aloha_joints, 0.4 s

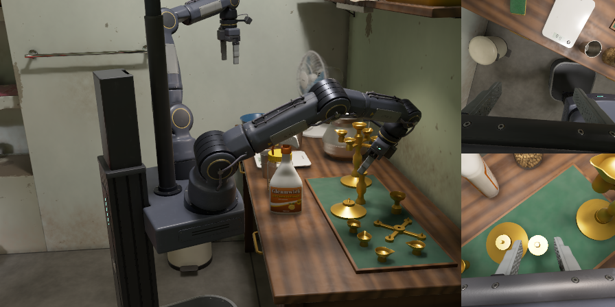R joints 10 60 14 48 -8 91 -125, 578 -186 139, -31 40 -86, 79 61 0, 48. L joints 13 3 0 69 -20 102 -18, 372 416 430, 0 0 -100, 0 -100 0, 110. Torso joints 463. Base. Camera -373 -1369 727, 36 87 -34, 92 -39 -3
[0.223, 0.058, -0.004, 1.210, -0.347, 1.780, -0.316, 1.00, 0.181, 1.040, 0.243, 0.845, -0.133, 1.592, -2.173, 0.43, 0.463, 0.000, 0.000, 0.000]

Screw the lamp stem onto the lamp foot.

[0.224, 0.057, -0.004, 1.210, -0.347, 1.780, -0.317, 1.00, 0.154, 1.001, 0.222, 0.930, -0.179, 1.505, -2.173, 0.51, 0.463, 0.000, 0.000, 0.000]
